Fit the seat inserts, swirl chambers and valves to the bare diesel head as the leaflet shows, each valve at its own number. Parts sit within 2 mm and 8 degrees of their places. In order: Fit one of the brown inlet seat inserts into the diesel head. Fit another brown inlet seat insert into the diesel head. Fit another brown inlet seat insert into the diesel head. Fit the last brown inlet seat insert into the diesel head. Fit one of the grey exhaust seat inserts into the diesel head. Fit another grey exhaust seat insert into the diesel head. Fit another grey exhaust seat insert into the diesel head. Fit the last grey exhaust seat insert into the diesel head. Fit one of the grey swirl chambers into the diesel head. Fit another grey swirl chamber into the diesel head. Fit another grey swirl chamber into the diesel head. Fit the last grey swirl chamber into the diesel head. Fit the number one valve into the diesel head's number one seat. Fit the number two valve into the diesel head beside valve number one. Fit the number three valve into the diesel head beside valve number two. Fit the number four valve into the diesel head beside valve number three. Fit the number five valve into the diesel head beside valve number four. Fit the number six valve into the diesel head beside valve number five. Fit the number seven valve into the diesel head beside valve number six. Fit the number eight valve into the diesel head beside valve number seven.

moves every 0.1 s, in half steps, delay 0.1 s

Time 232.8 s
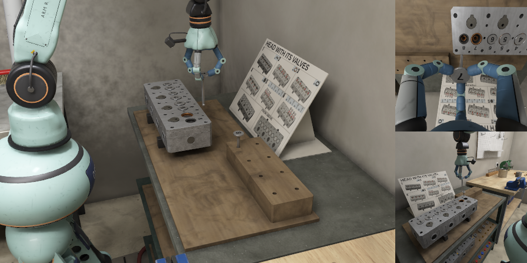C527 R499605544501600500522500598028t500477631i518510631m481511631e423505522

R450530536
R474530519
R492528506
R500522500
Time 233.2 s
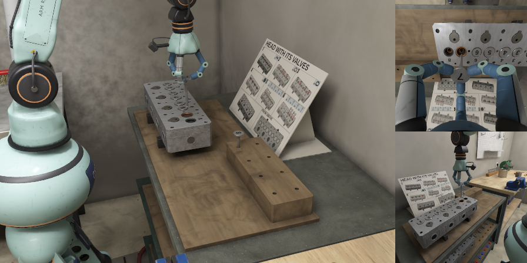C527 R488611552501600500522500598028t500477631i518510631m481511631e419503523

R501512499
R500506500
hold
hold
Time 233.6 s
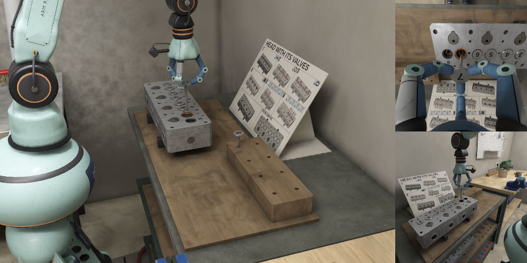C527 R488615552500600500522499598028t500477631i518510631m481511631e421504524

hold
R500510497500494500500
R500524494500488500500
R501532496499490501500
